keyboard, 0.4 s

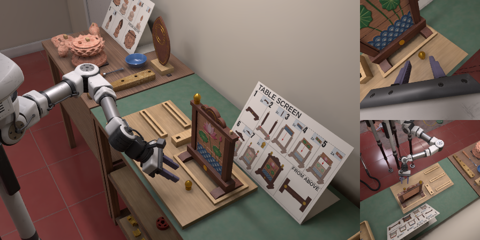R -17 947 882, 73 69 1, 2 0 -100, 47. Base. Camera 1043, 0 63 77, 100 0 0

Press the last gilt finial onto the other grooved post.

> a1 f6 s4 q1 z3
